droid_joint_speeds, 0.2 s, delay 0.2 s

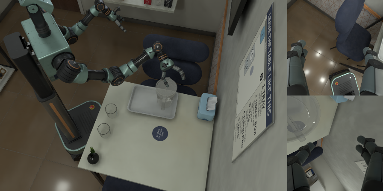R joints 43 1 68 -60 -99 22, 625 -443 292, 2 -86 -51, 76 -32 57, 98, tips 0 -58 146, 12 57 147, -12 57 147. L joints 20 11 108 31 -92 87, 599 206 242, 53 -34 -78, -30 -93 20, 126, tips 0 75 145, 12 -74 147, -12 -74 147. Torso joints 742. Base. Camera 34 -1103 1580, 25 45 -86, 86 -50 -1

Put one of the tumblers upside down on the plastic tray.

[-0.02, 0.00, 0.03, 0.00, 0.00, -0.01, 0.22, 0.000, 0.000, 0.000, 0.000, 0.000, 0.000, 0.000, 0.000, 0.000, -0.01, 0.00, 0.02, 0.00, -0.01, 0.00, 0.00, 0.000, 0.000, 0.000, 0.000, 0.000, 0.000, 0.000, 0.000, 0.000, 0.000, 0.019, 0.096, -0.59]
